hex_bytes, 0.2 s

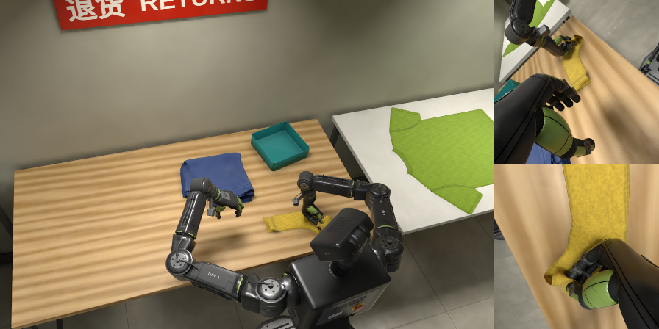R 446 1624 1049, 72 49 -49, -41 87 28, 2, tips 16 41 123, 22 57 125, 4 57 125, -13 53 122, -27 54 109. L 37 1489 975, 0 100 0, -98 0 -21, 59, tips 15 -10 125, 21 -84 125, 4 -84 125, -13 -85 121, -28 -87 110. Base. Camera 1673, 6 77 64, 100 -8 0

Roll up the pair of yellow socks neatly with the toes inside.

7FF84A7EE80B7EF7F0FFF800800800800800800800800800800800800800800800801804800800800800616800800800800800800800800800800800800800800800800800800
